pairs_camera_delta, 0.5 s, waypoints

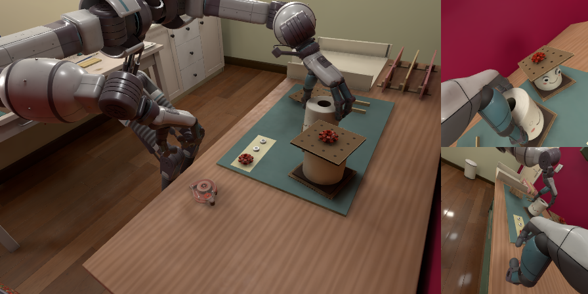R -106 10 808, 9 79 61, 88 -35 31, 18, tips 24 31 133, 25 85 135, 9 54 93. L 320 -118 876, 14 82 55, -64 -35 68, 99, tips 21 3 153, 30 -116 155, 6 -116 155. Base. Camera 1396, -9 -78 -61

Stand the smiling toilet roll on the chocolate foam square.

R: position x=+0 y=+0 z=+0 rotation rx=+0.0 ry=+0.1 rz=+0.0 grip=-1 thumb thumb_x=+0 thumb_y=+0 thumb_z=+0 index index_x=+0 index_y=-1 index_z=+0 middle middle_x=+0 middle_y=+0 middle_z=+0 | L: position x=+0 y=+5 z=+3 rotation rx=-2.2 ry=-18.1 rz=-14.2 grip=-14 thumb thumb_x=+0 thumb_y=-8 thumb_z=+1 index index_x=+0 index_y=+6 index_z=+1 middle middle_x=+0 middle_y=+3 middle_z=+0 | base forward=+0 left=+0 turn_left=+0.0
